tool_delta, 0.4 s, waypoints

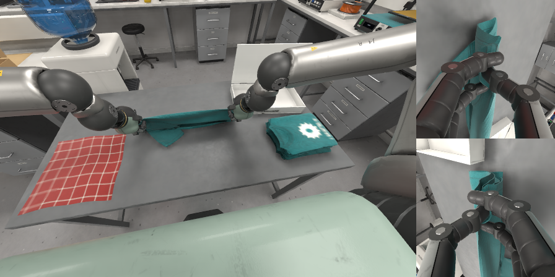R 117 429 442, -10 80 59, 14 60 -79, 0, tips 0 -4 142, 23 -11 140, 0 11 148, -23 -3 143. L -284 425 371, -10 80 59, -14 -60 79, 0, tips 0 4 144, 23 12 140, 0 -14 149, -23 0 144. Base. Head -10 55. Camera 1318, 0 82 57, 100 0 0

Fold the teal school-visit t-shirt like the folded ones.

R500440487497500500500t500517489i500499499m500481492r500495497 L501561482502500500500t500478486i500500500m500521492r500509496 B500500500
